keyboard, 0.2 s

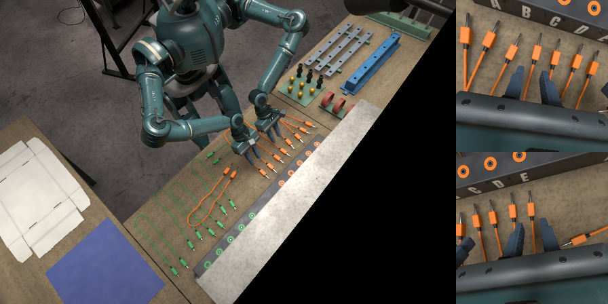R 13 1051 570, 36 87 -34, -69 0 -73, 28. L 109 1065 681, 35 88 -32, -67 -1 -75, 28. Base. Camera 1134, -8 86 50, 100 9 0

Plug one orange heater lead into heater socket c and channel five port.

R> d2 f6 s3 L> a2 f7 s3 k1 l1
